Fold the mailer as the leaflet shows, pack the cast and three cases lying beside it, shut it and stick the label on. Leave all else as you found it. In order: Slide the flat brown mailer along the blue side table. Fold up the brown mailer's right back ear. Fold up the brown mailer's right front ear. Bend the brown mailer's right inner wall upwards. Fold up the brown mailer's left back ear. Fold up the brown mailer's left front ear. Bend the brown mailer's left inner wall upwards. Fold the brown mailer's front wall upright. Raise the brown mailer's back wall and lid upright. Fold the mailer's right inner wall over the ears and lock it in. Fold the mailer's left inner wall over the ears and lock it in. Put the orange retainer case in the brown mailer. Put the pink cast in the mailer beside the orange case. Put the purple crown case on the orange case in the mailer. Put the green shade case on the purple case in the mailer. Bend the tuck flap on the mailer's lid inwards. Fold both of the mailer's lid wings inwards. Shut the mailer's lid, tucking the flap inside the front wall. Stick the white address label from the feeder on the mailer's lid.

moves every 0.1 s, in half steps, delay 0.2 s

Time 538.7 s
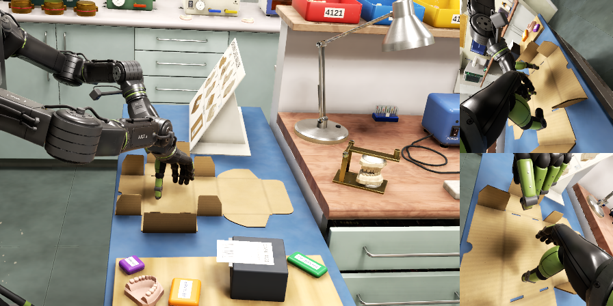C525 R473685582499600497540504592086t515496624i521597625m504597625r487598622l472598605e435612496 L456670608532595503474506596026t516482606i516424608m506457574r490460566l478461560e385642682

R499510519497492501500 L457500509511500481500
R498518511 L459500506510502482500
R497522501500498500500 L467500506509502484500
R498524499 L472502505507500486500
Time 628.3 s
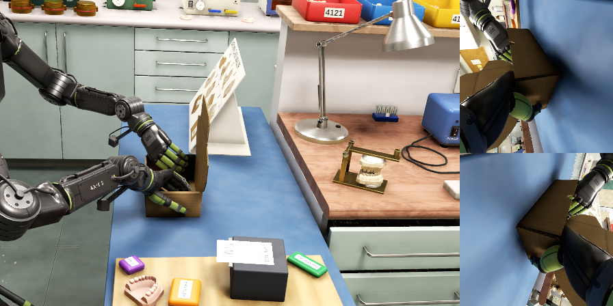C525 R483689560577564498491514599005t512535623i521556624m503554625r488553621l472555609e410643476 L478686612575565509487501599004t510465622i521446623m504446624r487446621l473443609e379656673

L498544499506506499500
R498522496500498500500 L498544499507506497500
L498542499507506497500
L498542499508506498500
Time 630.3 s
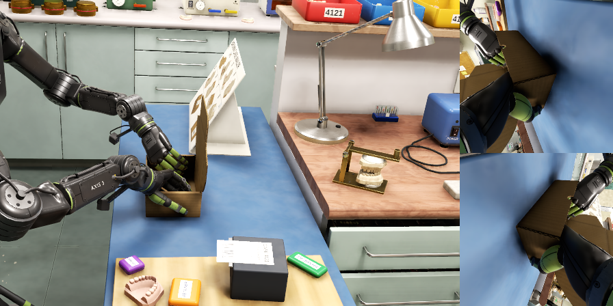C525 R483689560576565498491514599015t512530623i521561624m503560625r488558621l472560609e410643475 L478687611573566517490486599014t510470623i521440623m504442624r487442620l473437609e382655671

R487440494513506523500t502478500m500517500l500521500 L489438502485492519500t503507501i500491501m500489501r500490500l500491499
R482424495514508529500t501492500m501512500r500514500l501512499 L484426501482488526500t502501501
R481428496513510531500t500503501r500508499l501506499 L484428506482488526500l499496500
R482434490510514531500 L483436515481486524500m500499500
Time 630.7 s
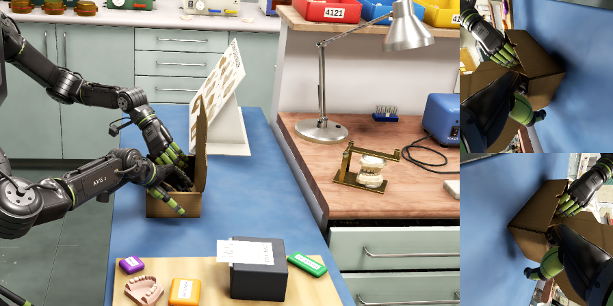C525 R482681558568573499493508599067t515503624i521586625m503583625r488581622l472586610e412636472 L477679611566573515487492599041t514483624i521426625m504426625r487425621l473424609e386651673

R484442481510516531500 L480446530479484520500i500499500
R483456471508520527500 L475460553478480511500
R481466465506524523500 L472474573477474501500
R479472459503528524500 L469480581477472499500
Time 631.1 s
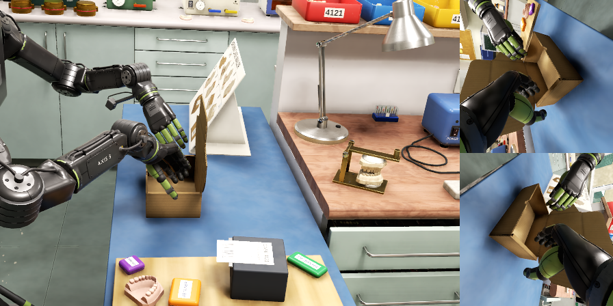C525 R477668554548588498506499600066t515506625i521587625m504587625r488588621l473588609e414630469 L471666618552585509474505597042t515482624i521425625m504425625r487424621l472422609e384647679

R481472458503528524500 L469482583477472499500
R483474457503528524500 L471482584478472497500e421490541
R485476458504526522500 L473484578480474498500
R489484473503516514500 L482488548487484498500
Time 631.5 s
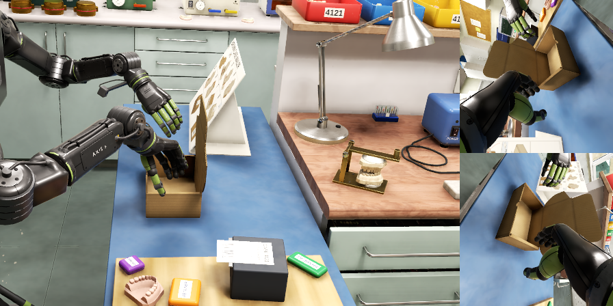C525 R473662545531595492526499596066t515506625i521587625m504587625r488588621l473588609e411626464 L465662635552586505455522587042t515482624i521425625m504425625r487424621l472422609e367645689

hold
hold
hold
hold
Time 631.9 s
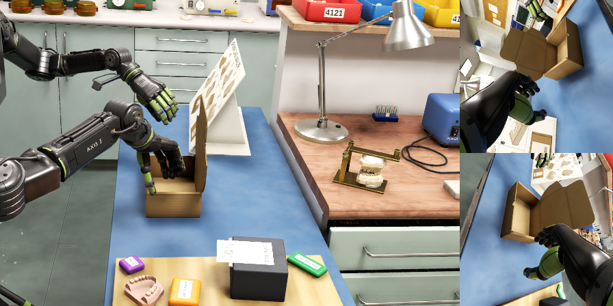C525 R471660542525597492533500594066t515506625i521587625m504587625r488588621l473588609e410624463 L463661642552585503450528582042t515482624i521425625m504425625r487424621l472422609e362644692

hold
R496498499 L496498499
R495498497
L497498501
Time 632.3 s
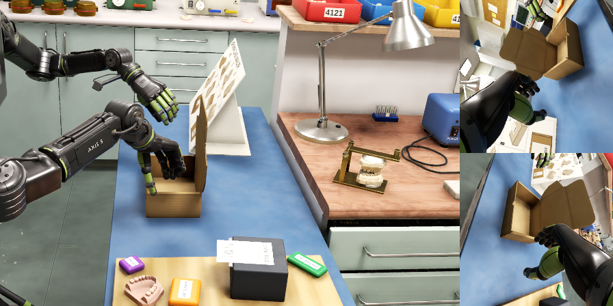C525 R471661542525597491533500594066t515506625i521587625m504587625r488588621l473588609e410624463 L463661641552585503450527582042t515482624i521425625m504425625r487424621l472422609e361644692

L497498501
hold
R497498501
R498498482500496500500t500491500i500510500m500510500r500509500l500508497
R503496439501482498500t500485499i500516500m500516500r500511500l499513495
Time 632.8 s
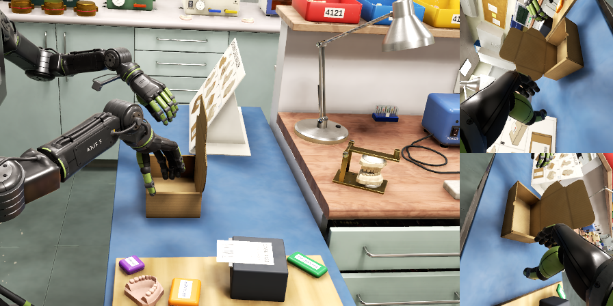C525 R471661541525597491533500594066t515506625i521587625m504587625r488588621l473588609e410624462 L463661642552585503450527582042t515482624i521425625m504425625r487424621l472422609e361644692

R511496399499474497500r500510500
R521498388499478497500r500508500l499507496
R528500388500482500500t500497500
R535502393500486500500
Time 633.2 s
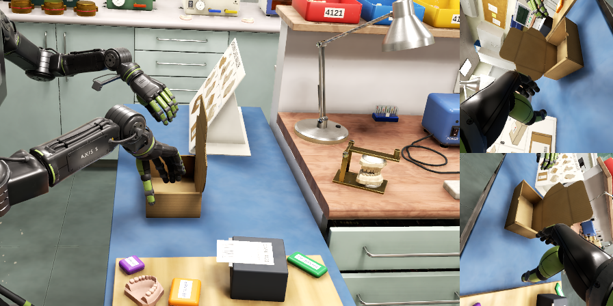C525 R473660527527596495521500598095t515493624i521603625m504602625r488599621l472599605e402620455 L463661642552585503450527582042t515482624i521425625m504425625r487424621l472422609e361644692

R538502392498490499500
R536504394498490499500
R536504394498490499500
R537504397498490499500
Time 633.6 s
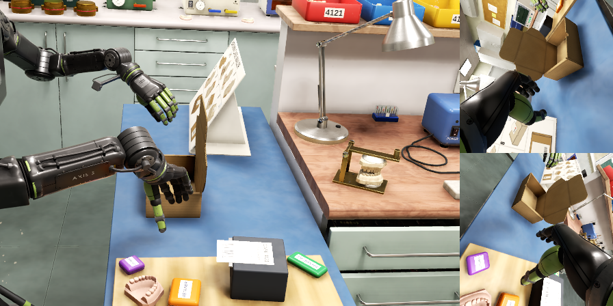C525 R482661501527596497511500599096t515491624i521603625m504603625r488603622l472599605e400619453 L463661642552585503450527582042t515482624i521425625m504425625r487424621l472422609e361644692

R533516406498492499500
R523542424e520506516
R513556449498498499500
R505534475
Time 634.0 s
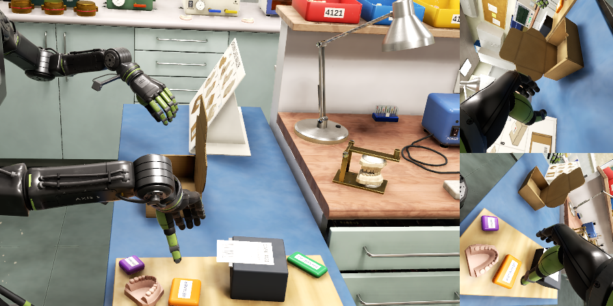C525 R489666481527596499505499600096t515491624i521603625m504603625r488603622l472599605e404620456 L463661641552585503450527582042t515482624i521425625m504425625r487424621l472422609e361644692

R499510494
hold
hold
R499496502500500500500
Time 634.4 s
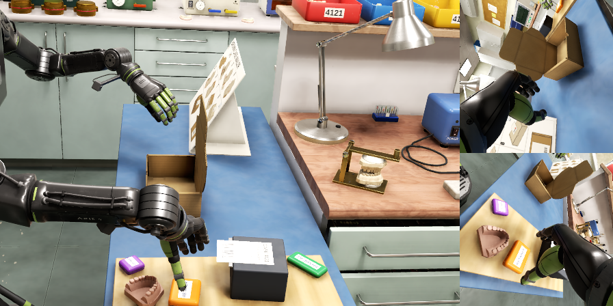C525 R490671477528596499504500600096t515491624i521603625m504603625r488603622l472599605e405621457 L463661641552585503450527582042t515482624i521425625m504425625r487424621l472422609e361644692

R499498502
R499518497501500513500
R500542493502502526500
R501550496501502523500
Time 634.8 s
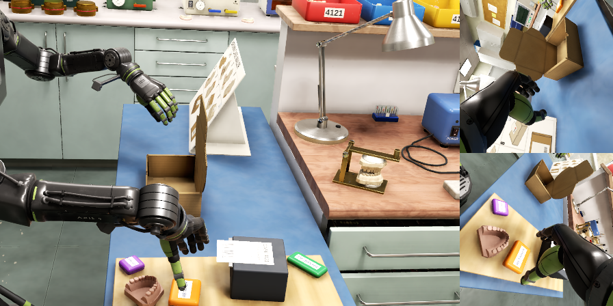C525 R489672477524597499505500600096t515491624i521603625m504603625r488603622l472599605e407621459 L463661641552585504450527582042t515482624i521425625m504425625r487424621l472422609e361644692

R499546497
R498540499499500502500
R497536501
R496524502
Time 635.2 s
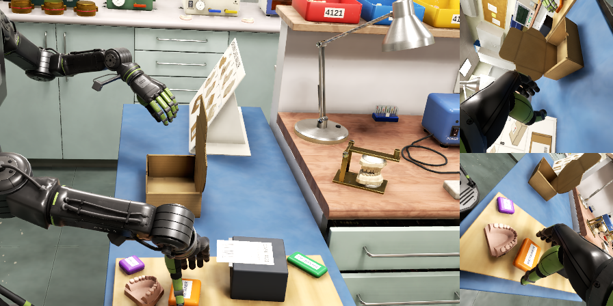C525 R490683476514599500505500600096t515491624i521603625m504603625r488603622l472599605e414624466 L463661641552585503450527582042t515482624i521425625m504425625r487424621l472422609e361644692

hold
hold
hold
hold
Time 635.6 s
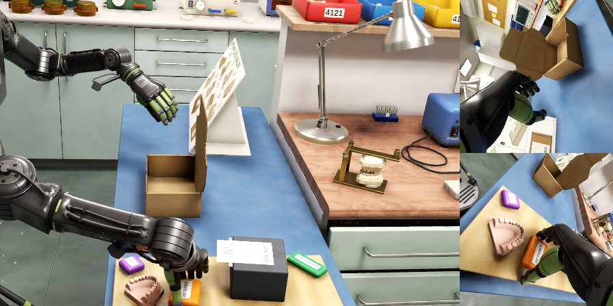C525 R489686476514599499505500600096t515491624i521603625m504603625r488603622l472599605e414626467 L463661641552585504450527582042t515482624i521425625m504425625r487424621l472422609e361644692

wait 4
Rt500510500i500492500m500490500r500490500l500491504
Rt500513500i500489500m500488500r500488500l500488504
Rt500512500i500489500m500488500r500488500
Rt500511500i500490500m500489500r500489500
Rt500503500i500499500m500499500r500496500l500502500
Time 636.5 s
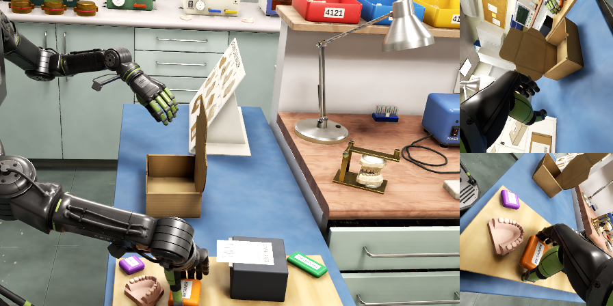C525 R489686476514599499505500600075t516502624i521592625m504592625r488592621l473587609e414626467 L463661641552585503450527582042t515482624i521425625m504425625r487424621l472422609e361644692

R499496502t499511501i500498501r500499500
Rt499519500i500496501m500499500r500499500
Rt499520500i500493501m500497500
Ri500491500m500494500r500497500
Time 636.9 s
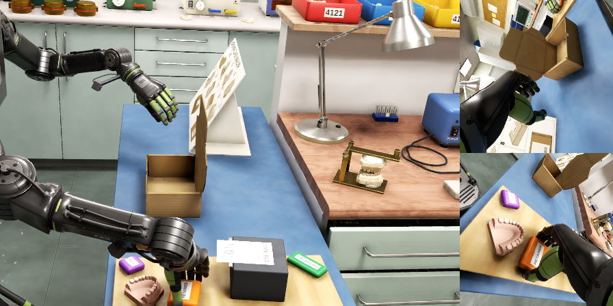C525 R490686476514599499505500600073t516504625i521592626m504592625r487591621l472589609e414626467 L463661641552585503450527582042t515482624i521425625m504425625r487424621l472422609e361644692

Rt499517500
hold
hold
hold
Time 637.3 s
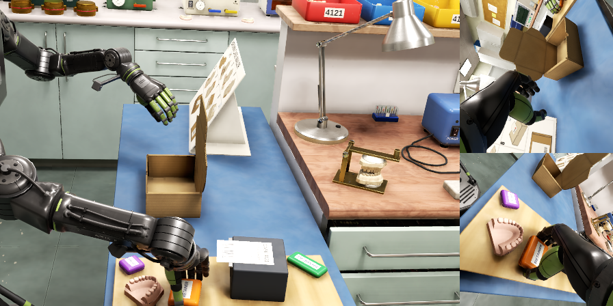C525 R490686476514599499505500600072t515504625i521591626m504591625r487591621l472589609e414626467 L463661641552585503450527582042t515482624i521425625m504425625r487424621l472422609e361644692

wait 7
R497480501
R497438501
R496402502
R493394507e491460474
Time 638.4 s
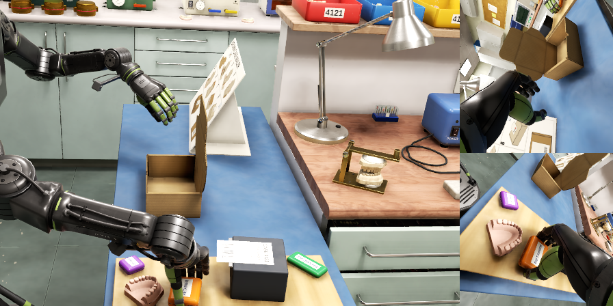C525 R490681476514599499505500600072t515504625i521591626m504591625r487591621l472589609e413624465 L463661641552585504450527582042t515482624i521425625m504425625r487424621l472422609e361644692

R489410524500502500500e488466475
R480440550500508500500
R473464574500512500500
R465482593502512501500
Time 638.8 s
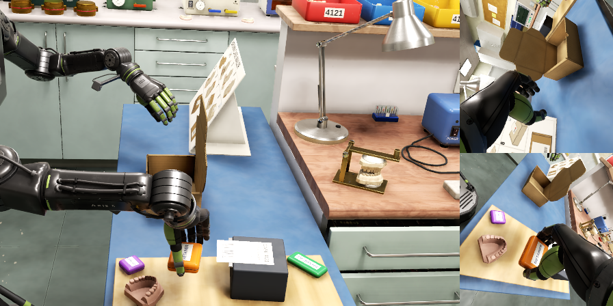C525 R488663482514599499508500600072t515504625i521591626m504591625r487591621l472589609e409617459 L463661641552585504450527582042t515482624i521425625m504425625r487424621l472422609e361644692

R463490603502514501500
R461494607502516501500
R462494605500516500500
R465494604500514500500
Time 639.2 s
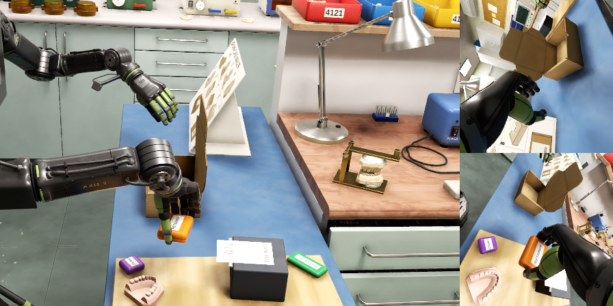C525 R480661505514599497520500598072t515504625i521591626m504591625r487591621l472589609e403619455 L463661641552585503450527582042t515482624i521425625m504425625r487424621l472422609e361644692

R465496607502514501500e513502509
R468498607502516501500
R472498604500516500500
R474500608503516499500
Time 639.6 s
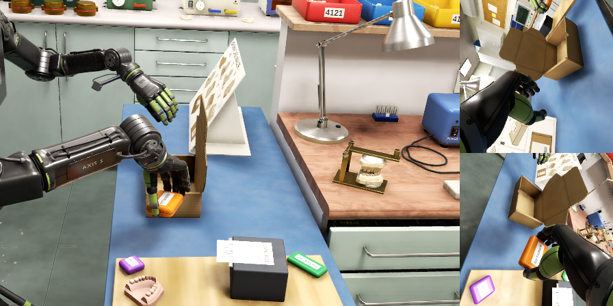C525 R474660525513599495529501596072t515504625i521591626m504591625r487591621l472589609e405619457 L463661642552585503450527582042t515482624i521425625m504425625r487424621l472422609e361644692

R480502607503516499500
R484504608500518500500
R486504609500518500500
R485504606500518500500
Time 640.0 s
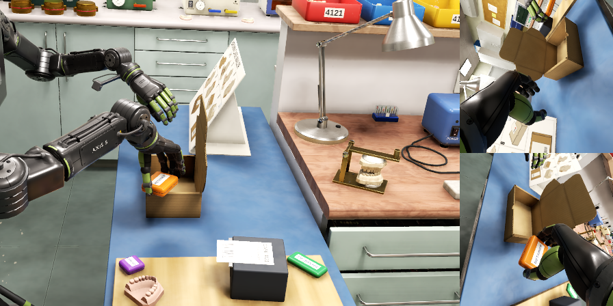C525 R470661548513599494541500591072t515504625i521591626m504591625r487591621l472589609e414624467 L463661642552585503450527582042t515482624i521425625m504425625r487424621l472422609e361644692

R484506608500516500500
R487506607500516500500
R494506605501514498500
R504508604501510498500
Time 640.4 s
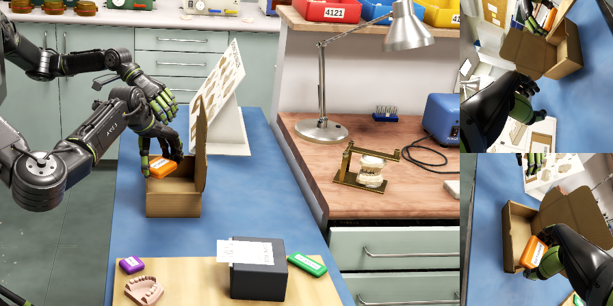C525 R467663574512599492553501585072t515504625i521591626m504591625r487591621l472589609e425630484 L463661642552585503450527582042t515482624i521425625m504425625r487424621l472422609e361644692

R512516593
R513532570
R513548541
R509562516
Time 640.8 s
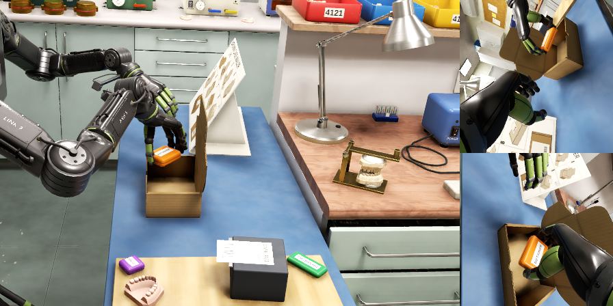C525 R469669593512599492555500583072t515504625i521591626m504591625r487591621l472589609e430633503 L463661642552585503450527582042t515482624i521425625m504425625r487424621l472422609e361644692

R506570502e487524505
R507572497
R507560497
R501542498502500501500
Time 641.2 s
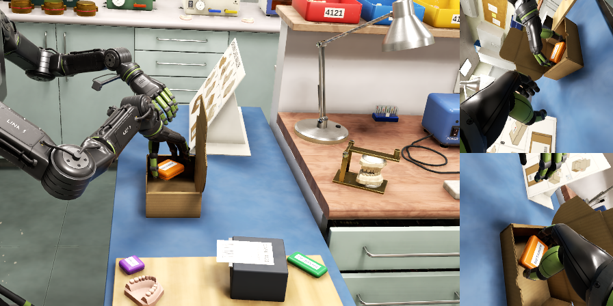C525 R471684594512599492555500583072t515504625i521591626m504591625r487591621l472589609e428638505 L463661642552585503450527582042t515482624i521425625m504425625r487424621l472422609e361643692

R498522499
hold
hold
R499496497
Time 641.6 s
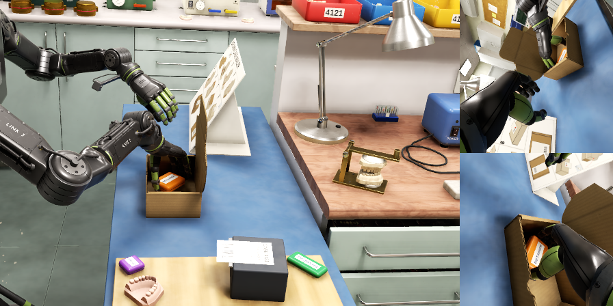C525 R471689594511599492555500583072t515504625i521591626m504591625r487591621l472589609e426641506 L463661642552585503450527582042t515482624i521425625m504425625r487424621l472422609e361643692

R499498497
hold
R499500497
R498502499
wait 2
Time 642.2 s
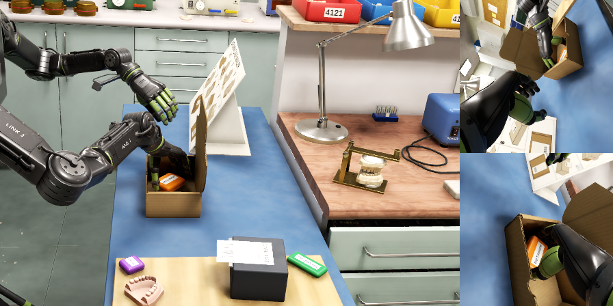C525 R471689594511599492555500583072t515504625i521591626m504591625r487591621l472589609e426641506 L463661642552585503450527582042t515482624i521425625m504425625r487424621l472422609e361643692

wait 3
R498498496
R499498494t499517499r501496500
hold
hold
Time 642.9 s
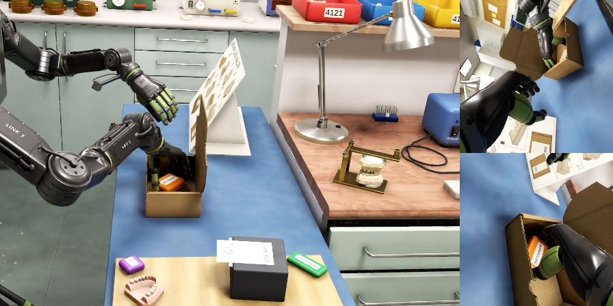C525 R471689593511599493555500583072t515504625i521591626m504591625r488591621l472589609e426641506 L463661642552585503450527582042t515482624i521425625m504425625r487424621l472422609e361643692

hold
R498500499
R498502499
hold
hold
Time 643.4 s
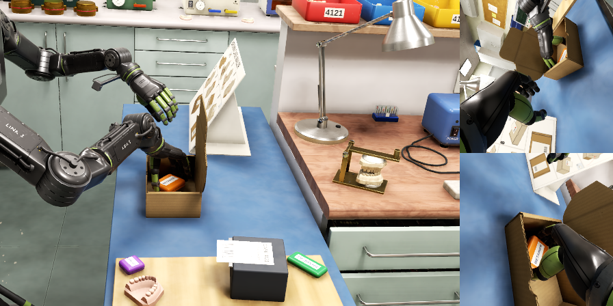C525 R471690593511599493555500583072t515504624i521591626m504591625r488591621l472589609e426642506 L463661642552585503450527582042t515482624i521425625m504425625r487424621l472422609e361643692

R498500499
R499502497
R498502496
R498502496
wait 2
Rt500509500i500496500m500498500r500498500
Rt500501500i500500501m500499500r500500501
Rt500498500i500502500m500502500r500502500l500502499
Rt500496500i500504500m500504500r500504500l500504499
Rt500494500i500506499m500506500r500507500l500508497
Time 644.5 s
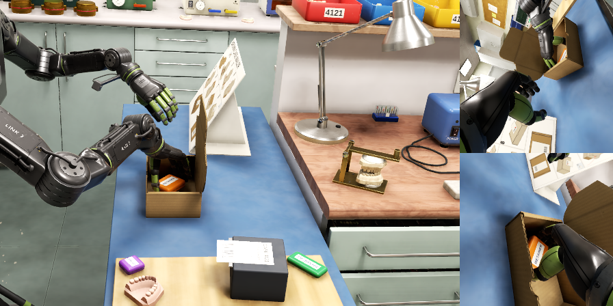C525 R472690594512599493555500583076t515502624i521592626m504593625r488592622l473589609e426642506 L463661642552585503450527582042t515482624i521425625m504425625r487424621l472422609e361643692

Ri500507499r500505500l500507497
Ri500506499m500502500l499506497
Ri500504500
Ri500499500l500501500
hold
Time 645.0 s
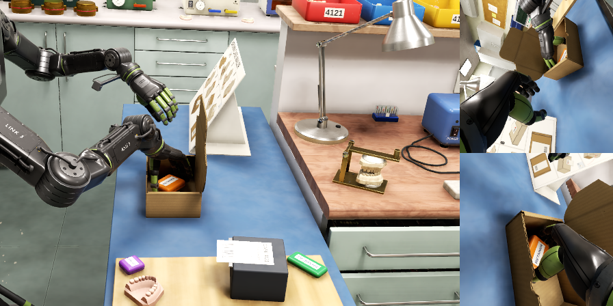C525 R471690593511599493555500583087t515496624i521600625m504597625r488598622l472596606e426642506 L463661642552585503450527582042t515482624i521425625m504425625r487424621l472422609e361643692

R497482498i500497500
R494452498i500498500l500501500
R494428498
R494422498
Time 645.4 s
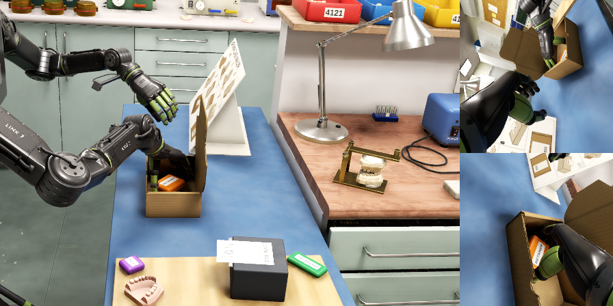C525 R471686593511599493555500583087t515496624i521598625m504597625r488598622l473597606e426641505 L463661642552585503450527582042t515482624i521425625m504425625r487424621l472422609e361643692

R492422497
R492424497
R495440497
R497470498
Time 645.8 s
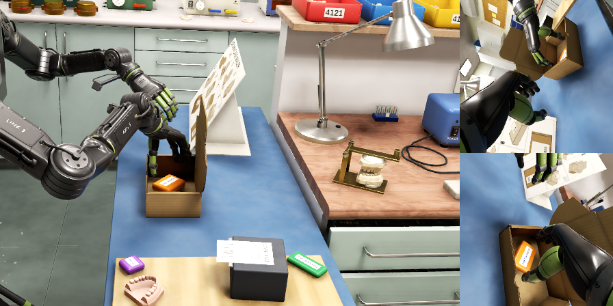C525 R470672593512599493555500583086t515496624i521597625m504597625r488598622l473597606e430634505 L463661642552585503450527582042t515482624i521425625m504425625r487424621l472422609e361643692

hold
hold
hold
R496494456500502500500t500499500i500501500m500501500r500501500l500502499e496492461
R492490412500504500500
